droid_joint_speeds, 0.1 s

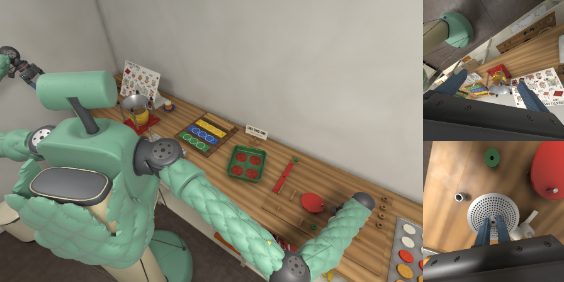R joints 101 128 -110 86 -96 78 -147, 121 -1034 60, 0 0 -100, 96 28 0, 15. L joints 111 99 -90 110 116 -97 -56, 519 637 425, 12 -41 -91, 96 29 0, 110. Torso joints 760. Base. Camera -454 -516 1098, 70 13 -70, 17 -99 -1

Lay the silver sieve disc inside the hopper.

[-0.16, 0.08, 0.31, 0.45, 0.01, 0.22, 0.24, 1.00, 0.00, -0.01, 0.01, -0.01, 0.00, -0.01, 0.01, 0.00, -0.007, 0.000, 0.000, 0.00]
